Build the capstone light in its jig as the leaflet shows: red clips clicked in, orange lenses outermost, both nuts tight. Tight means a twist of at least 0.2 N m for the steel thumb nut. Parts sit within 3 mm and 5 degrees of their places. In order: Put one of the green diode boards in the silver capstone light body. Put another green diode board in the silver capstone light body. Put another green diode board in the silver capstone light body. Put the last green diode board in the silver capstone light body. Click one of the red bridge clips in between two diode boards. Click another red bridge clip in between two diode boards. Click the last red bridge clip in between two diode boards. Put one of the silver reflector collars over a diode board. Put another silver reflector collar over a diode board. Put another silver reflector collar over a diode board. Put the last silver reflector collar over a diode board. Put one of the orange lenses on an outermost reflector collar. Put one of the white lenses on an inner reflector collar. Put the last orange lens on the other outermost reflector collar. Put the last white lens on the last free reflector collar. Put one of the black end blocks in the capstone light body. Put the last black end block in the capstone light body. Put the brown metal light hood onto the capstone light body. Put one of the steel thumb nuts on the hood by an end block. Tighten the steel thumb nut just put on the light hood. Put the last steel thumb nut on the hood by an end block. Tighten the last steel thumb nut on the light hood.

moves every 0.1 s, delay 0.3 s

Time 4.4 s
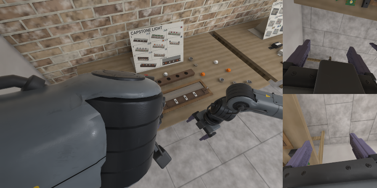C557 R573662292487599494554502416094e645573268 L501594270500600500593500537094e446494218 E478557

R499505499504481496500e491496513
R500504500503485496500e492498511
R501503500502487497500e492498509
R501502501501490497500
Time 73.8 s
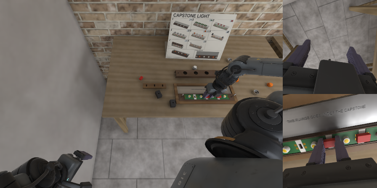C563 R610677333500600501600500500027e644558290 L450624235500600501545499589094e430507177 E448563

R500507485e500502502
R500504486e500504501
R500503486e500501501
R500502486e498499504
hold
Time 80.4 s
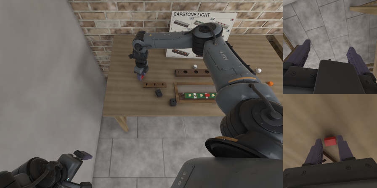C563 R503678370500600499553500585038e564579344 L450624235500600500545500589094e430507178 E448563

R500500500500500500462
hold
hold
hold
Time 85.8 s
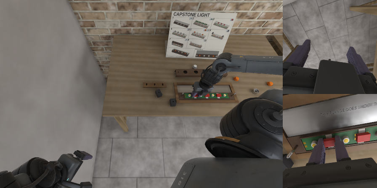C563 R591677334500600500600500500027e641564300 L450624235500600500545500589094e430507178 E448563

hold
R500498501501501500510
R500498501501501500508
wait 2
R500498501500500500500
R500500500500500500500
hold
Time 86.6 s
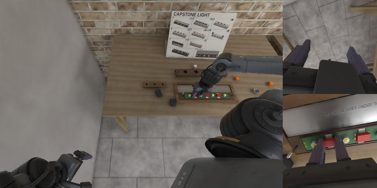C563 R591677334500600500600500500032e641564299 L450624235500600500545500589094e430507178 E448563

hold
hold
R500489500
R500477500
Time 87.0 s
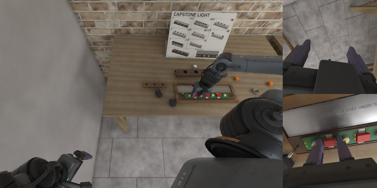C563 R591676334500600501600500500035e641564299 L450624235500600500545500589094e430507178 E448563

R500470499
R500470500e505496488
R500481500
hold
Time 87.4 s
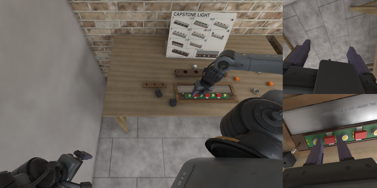C563 R591670334500600501600500500035e642562296 L450624235500600500545500589094e430507178 E448563

hold
hold
R500500500
B495497500
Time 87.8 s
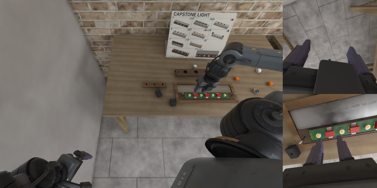C563 R591663334500600501600500500035e643561294 L450624235500600500545500589094e430507178 E448563

B487492500
B479486500
B471480500
B463476500
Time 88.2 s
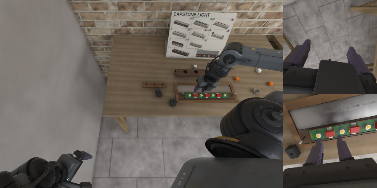C563 R591663334500600501600500500035e645561293 L449624235500600500545500589094e431507178 E448563

B457472500
B452468500
B448466500
B446464500
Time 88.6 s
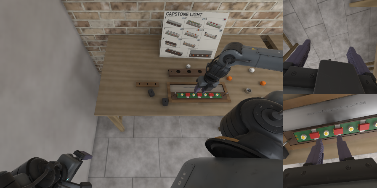C563 R591663334500600501600500500035e647561293 L450624235500600500545500589094e433507178 E448563

B446464500
B447464500
B448466500
B451468500
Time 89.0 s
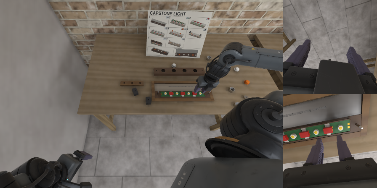C563 R591663334500600501600500500035e647561293 L450624235500600500545500589094e433507178 E448563

B456471500
B463475500
B470480500
B477485500
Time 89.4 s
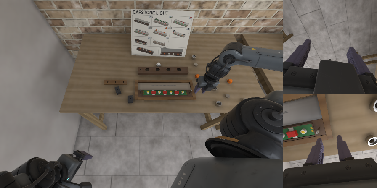C563 R591663334500600501600500500035e646561294 L450624235500600500545500589094e432507178 E448563

B485490500
hold
hold
hold
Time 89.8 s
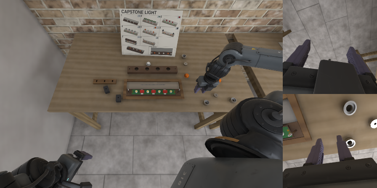C563 R591662334500600501600500500035e644561294 L450624235500600500545500589094e430507178 E448563

hold
hold
hold
hold
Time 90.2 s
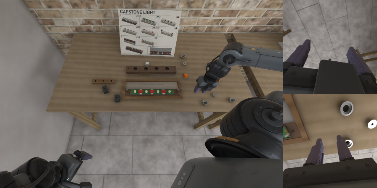C563 R591663334500600501600500500035e643561294 L450624235500600500545500589094e430507178 E448563

hold
hold
R508502492500500500509
R516504484
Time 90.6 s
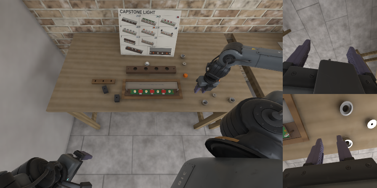C563 R591663334500600501600500500035e643561294 L450624235500600500545500589094e430507178 E448563

R523505478
R525505477e509495468
R521505481e507498472
R513504487e504497482
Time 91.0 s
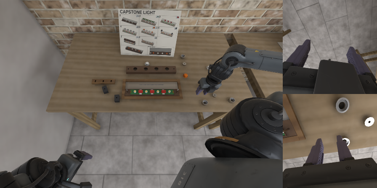C563 R596664329500600501600500500040e646559286 L450624235500600500545500589094e430507178 E448563

R506501494e500498494
R502500498e500499498
Re500502499
hold
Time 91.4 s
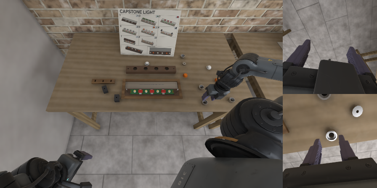C563 R604666322500600501600500500044e648558277 L450624235500600500545500589094e430507178 E448563

hold
R500508500499500499500
R501516500
R500520500
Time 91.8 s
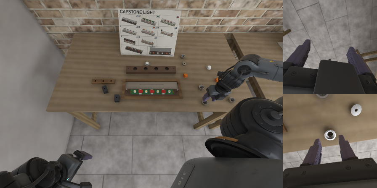C563 R604666322500600501600500500044e648558277 L450624235500600500545500589094e430507178 E448563

R501520500
R500517500e499509506
R500512500e500508502
R500506500
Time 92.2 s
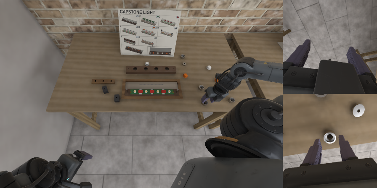C563 R604673322501600499600499500044e647561282 L450624235500600500545500589094e430507178 E448563

hold
R500500500
hold
R500500500500499500460
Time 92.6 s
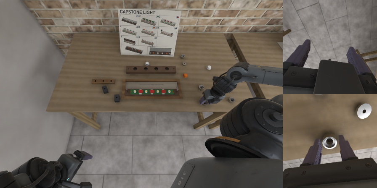C563 R604677322501600500600499500044e647563282 L450624235500600500545500589094e430507178 E448563

R500500500500499500460
R500500500500500500460
hold
R500500500500500500467
hold
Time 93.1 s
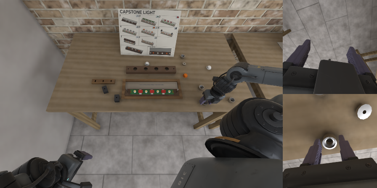C563 R604677322501600500600499501033e647563282 L450624235500600500545500589094e430507178 E448563

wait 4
R500487500
R498474500
R492465501e501489492
R482463504
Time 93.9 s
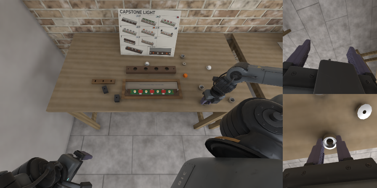C563 R604675322501600500600499501032e648562282 L450624235500600500545500589094e430507178 E448563

R467475507
R454490510
R448497511e482514551
R448499511e478512552
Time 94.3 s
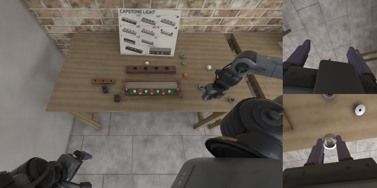C563 R596661323501600500600499501032e646558284 L450624235500600500545500589094e430507178 E448563

R448500510e471505554
R448500510e465504553
R448501510e463512548
R448500510501500501500
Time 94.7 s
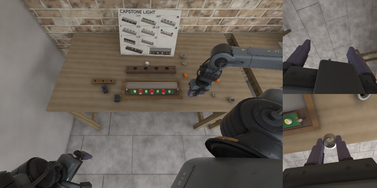C563 R573660328501600500600499501032e636562308 L450624235500600500545500589094e430507178 E448563

R448500510
R449500511
R449500511
R449500510
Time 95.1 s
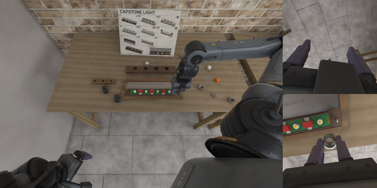C563 R550661333500600500600500501032e618567327 L450624235500600500545500589094e430507178 E448563

R449500510
R450501510e450504519
R455509509
R464518508
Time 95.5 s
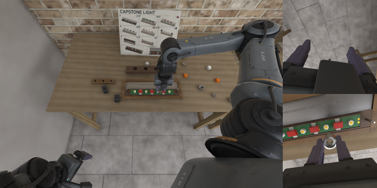C563 R527661337500600500600500501032e596572339 L450624235500600500545500589094e430507178 E448563

R481522504
R494519501
R500511500
hold
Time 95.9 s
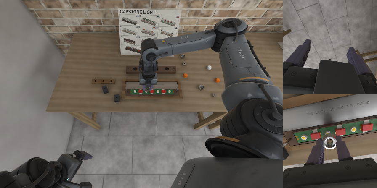C563 R511667340500600500600500501032e580575344 L450624235500600500545500589094e430507178 E448563

hold
hold
R501500501
R501502502
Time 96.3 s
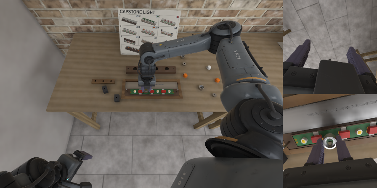C563 R511670340500600500600500501032e579576344 L450624235500600500545500589094e430507178 E448563

R501503503
R501504501
R501505500
R500505500
R500505500
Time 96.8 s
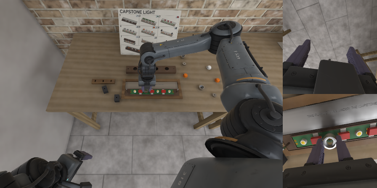C563 R511671341500600500600500501032e579576344 L450624235500600500545500589094e430507178 E448563

R500505500
R500505500
hold
hold
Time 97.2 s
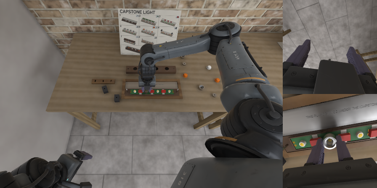C563 R512673341500600500600500501032e579577344 L450624235500600500545500589094e430507178 E448563

hold
R500500500500500500510
R500500500500500500509
hold
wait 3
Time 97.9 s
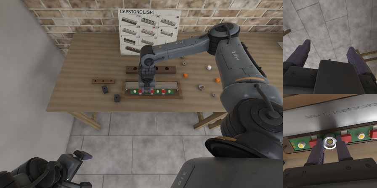C563 R512674341500600500600500501032e579577344 L450624235500600500545500589094e430507178 E448563

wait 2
R502487500
R506476501
R522476503
R539482504
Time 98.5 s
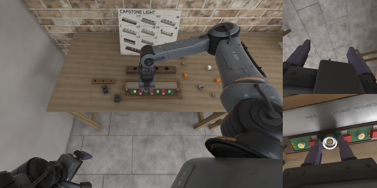C563 R512673341500600500600500501041e580576344 L450624235500600500545500589094e430507178 E448563

R549491505
R552499505
R552501505
R552501506
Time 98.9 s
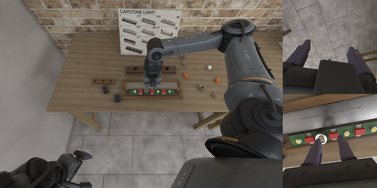C563 R524664343500600501600500501041e596572340 L450624235500600500545500589094e430507178 E448563

R552501506
R552501505
R552501505e536491470
R552501506500501500500e533493469
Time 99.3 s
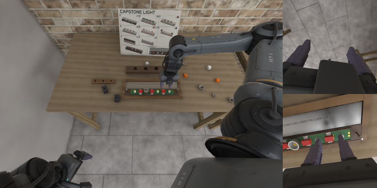C563 R547664345500600501600500501041e616568329 L450624235500600500545500589094e430507178 E448563

R552501506500501500500
R552501506
R552501505
R552501505
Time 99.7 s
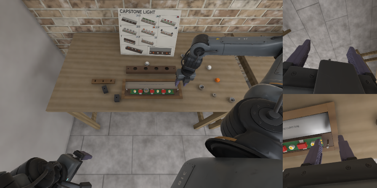C563 R570665348500600500600500500041e630564315 L450624235500600500545500589094e430507178 E448563

R549501506e515495475
R545501505
R534500504
R523500502
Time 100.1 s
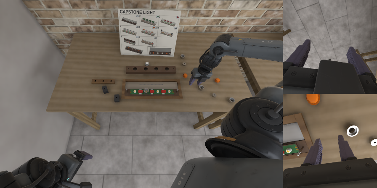C563 R594665350500600500600500500041e639560303 L450624235500600500545500589094e430507178 E448563

R510500501
hold
hold
R498509498500501499503
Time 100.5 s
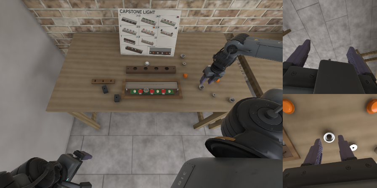C563 R607665352500600500600500500041e641558298 L450624235500600500545500589094e430507178 E448563

R496517496
R495520495
R496520495
R497518497e496507508
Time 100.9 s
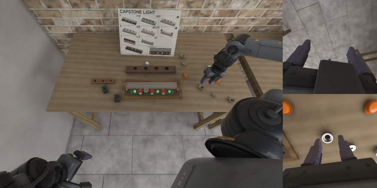C563 R607668351501600500600499499041e640559300 L450624235500600500545500589094e430507178 E448563

R499513499e498506504
R499507500e499502502
Re500503500
hold
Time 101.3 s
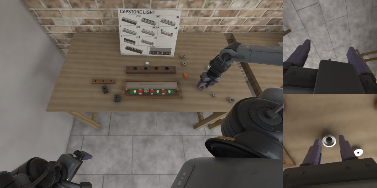C563 R605677349501600500600499499044e639561303 L450624235500600500545500589094e430508178 E448563

hold
R500500500500500500460
R500500500500500500460
R500500500500500500460
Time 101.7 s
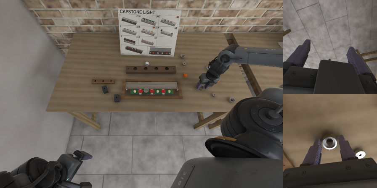C563 R605677349501600500600499499044e639562303 L450624235500600500545500589094e430507178 E448563

hold
hold
hold
R500500500500500500466
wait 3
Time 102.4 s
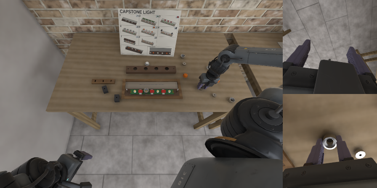C563 R605677349501600500600499499033e639562303 L450624235500600500545500589094e430507178 E448563

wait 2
R500487500
R498472500
R491464499
R479463498
R464476496e496503508
R451491495
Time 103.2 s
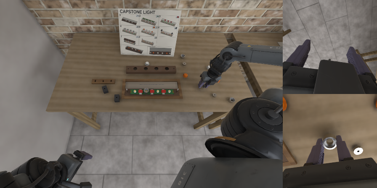C563 R604669349501600501600499499033e640559299 L450624235500600500545500589094e430507178 E448563

R445498495
R445500494
R446500494499499501500
R447500494
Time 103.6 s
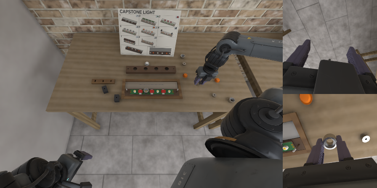C563 R587660347501600500600499499033e636561307 L450624235500600500545500589094e430507178 E448563

R446500494
R446501494
R446500494
R448502494
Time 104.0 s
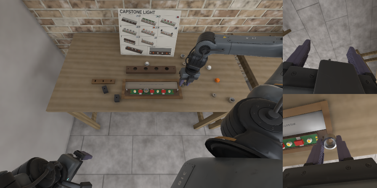C563 R563660345500600500600500500033e623565322 L450624235500600500545500589094e430507178 E448563

R453509495
R461517496
R477521497
R492520499
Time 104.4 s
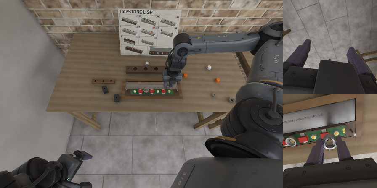C563 R539661342500600500600500500033e605570335 L450624235500600500545500589094e430507178 E448563

R500512500
hold
hold
hold
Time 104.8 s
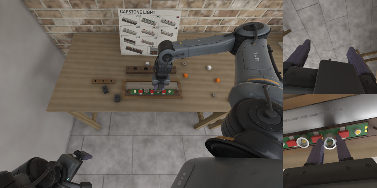C563 R531670341501600499600499500033e598574339 L450624235500600500545500589094e430507178 E448563

R501501501
R500503501
R500504500
R500505500e498499501
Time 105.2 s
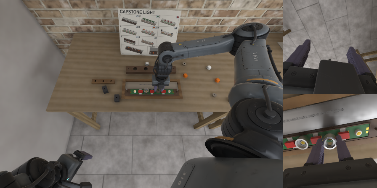C563 R531670341500600500600500500033e598574338 L450624235500600500545500589094e430507178 E448563

R500505500e497499501
R500505501e498499501
R500505500
R500504500
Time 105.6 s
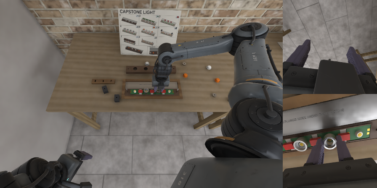C563 R531672341500600499600500500033e597574339 L450624235500600500545500589094e430507178 E448563

hold
hold
hold
R500500500500500500510
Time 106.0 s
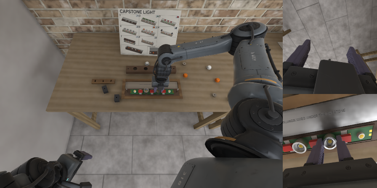C563 R531674341500600499600500500033e597574339 L450624235500600500545500589094e430507178 E448563

R500500500500500500508
hold
hold
hold
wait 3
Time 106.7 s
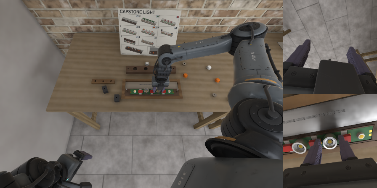C563 R531674341500600499600500500041e597574339 L450624235500600500545500589094e430507178 E448563

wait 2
R500487501
R502474504500498500500
R511472516500488500500
R520477528500478500500
R526487538500476500500
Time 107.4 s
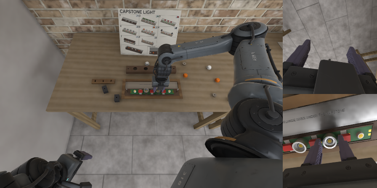C563 R531670342500600500600500501041e599572338 L450624235500600500545500589094e430507178 E448563

R529496542500477499500
R530500543500477499500
R530500544500477500500
R531500544500477500500
